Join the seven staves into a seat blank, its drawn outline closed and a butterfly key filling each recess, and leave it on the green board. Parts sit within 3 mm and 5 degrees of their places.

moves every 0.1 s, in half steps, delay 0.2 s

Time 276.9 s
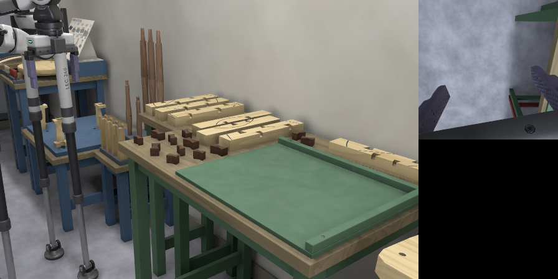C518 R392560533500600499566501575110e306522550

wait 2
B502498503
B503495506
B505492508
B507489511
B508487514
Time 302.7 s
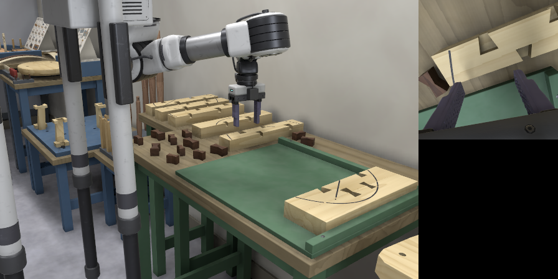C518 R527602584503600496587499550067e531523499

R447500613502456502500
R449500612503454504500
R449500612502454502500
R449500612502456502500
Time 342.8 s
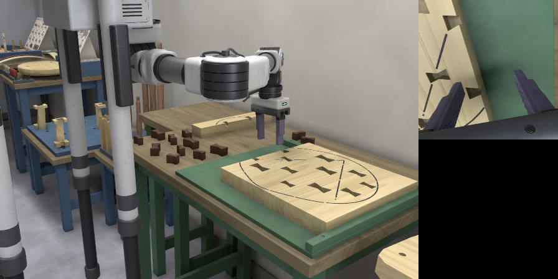C518 R541602543505600494442507581067e504541460

R474500617502500502500e579512590
R477500619504500501500
R477500619
R476500617502500502500
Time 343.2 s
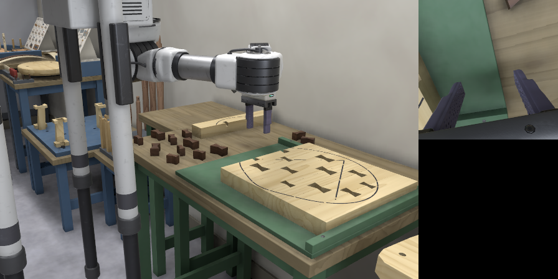C518 R535602572503600497442505581067e526542484

R476500617
R477500619504500501500
R477500619e529512613
R476500617504498501500
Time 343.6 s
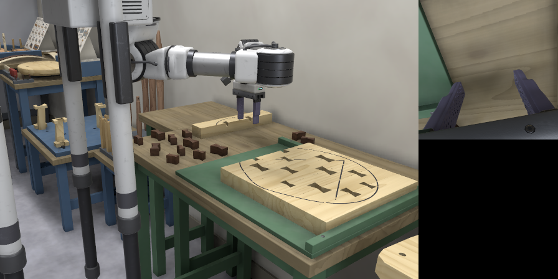C518 R530603595502600497442504581067e535542503

R478500613
R478500606502500502500
R483506587
R489514565
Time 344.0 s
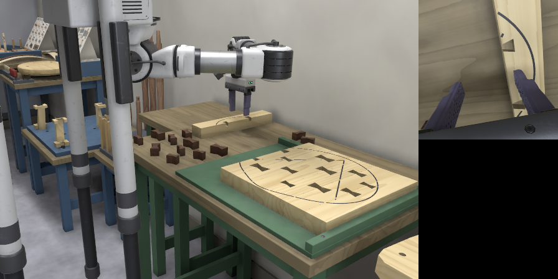C518 R524603620501600499441501581067e539544529

R495520536504500499500
R498522513
R500512502
hold
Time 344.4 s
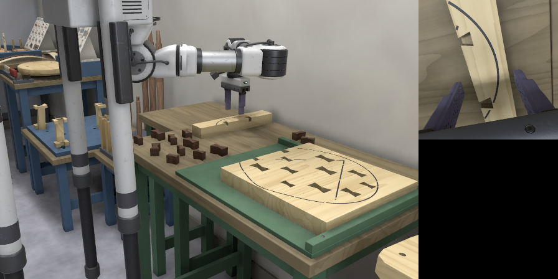C518 R522606632501600500441500581067e538545543

hold
hold
R500522500
R500542500
R500544500
